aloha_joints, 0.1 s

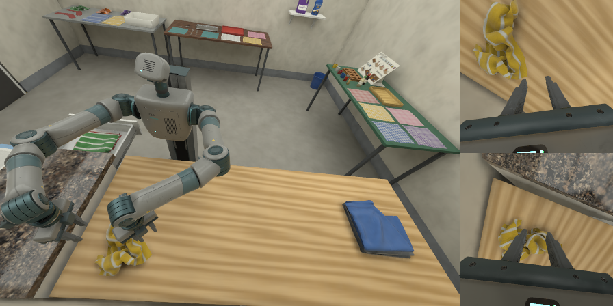R joints 100 22 -87 68 -84 100 -58, 728 -150 973, 0 0 -100, -97 -26 0, 47. L joints 108 20 -101 72 107 -91 -80, 707 109 972, 0 0 -100, -76 66 0, 45. Torso joints 585. Base. Camera 864 379 1752, -63 3 -77, -8 99 11
[1.881, 0.341, -1.761, 1.262, 1.871, -1.580, -1.391, 0.35, 1.745, 0.384, -1.511, 1.194, -1.471, 1.746, -1.009, 0.37, 0.585, 0.000, 0.000, 0.000]

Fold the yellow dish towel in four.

[1.871, 0.331, -1.763, 1.243, 1.866, -1.576, -1.400, 0.35, 1.738, 0.377, -1.514, 1.178, -1.476, 1.740, -1.019, 0.28, 0.585, 0.000, 0.000, 0.000]
